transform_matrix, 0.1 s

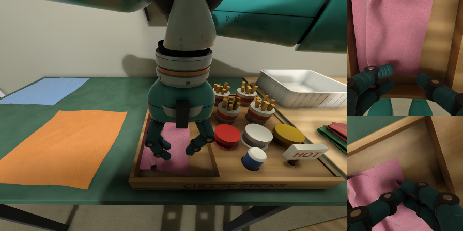R 511 -23 47, 0 -3 -100, -35 -94 3, 0, tips 0 -8 145, 12 3 147, -12 4 147. L 334 -9 68, 0 1 -100, -1 -100 -1, 28, tips 0 23 145, 12 -22 146, -12 -22 146. Base. Head 0 40. Camera 193 0 273, 76 0 -64, 0 -100 0
right matrix: 0.936 -0.352 -0.003 0.511 -0.352 -0.936 -0.033 -0.023 0.009 0.032 -0.999 0.047; gripper: 0.000; thumb: 0.000 -0.008 0.145; index: 0.012 0.003 0.147; middle: -0.012 0.004 0.147
left matrix: 1.000 -0.009 0.002 0.334 -0.009 -1.000 0.007 -0.009 0.002 -0.007 -1.000 0.068; gripper: 0.028; thumb: 0.000 0.023 0.145; index: 0.012 -0.022 0.146; middle: -0.012 -0.022 0.146
base: 0.000 0.000 0.000
head: 0.001 0.700

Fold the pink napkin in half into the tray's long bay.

right matrix: 0.936 -0.352 -0.004 0.512 -0.352 -0.935 -0.034 -0.023 0.008 0.033 -0.999 0.050; thumb: 0.000 0.010 0.137; index: 0.012 -0.011 0.140; middle: -0.012 -0.010 0.140
left matrix: 1.000 -0.009 0.000 0.334 -0.009 -1.000 0.007 -0.009 0.000 -0.007 -1.000 0.068; middle: -0.012 -0.022 0.147
head: -0.001 0.700
